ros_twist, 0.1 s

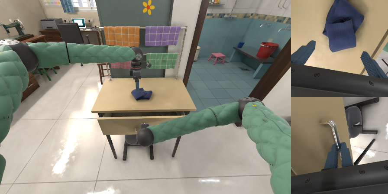R 607 6 689, 66 2 -75, -75 -3 -66, 10. L 844 59 903, 0 0 -100, -100 -8 0, 109. Base. Head 0 39. Camera 150 1 1362, 77 0 -64, 0 -100 0

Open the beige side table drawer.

right_twist: {linear: {x: -0.079, y: -0.002, z: 0.000}, angular: {x: 0.00, y: 0.00, z: 0.00}}
right_gripper: {position: 0.007}
left_twist: {linear: {x: 0.000, y: 0.000, z: 0.000}, angular: {x: 0.00, y: 0.00, z: 0.00}}
left_gripper: {position: 0.109}
cmd_vel: {linear: {x: 0.000, y: 0.000}, angular: {z: 0.00}}
head: {pan: 0.00, tilt: 0.00}
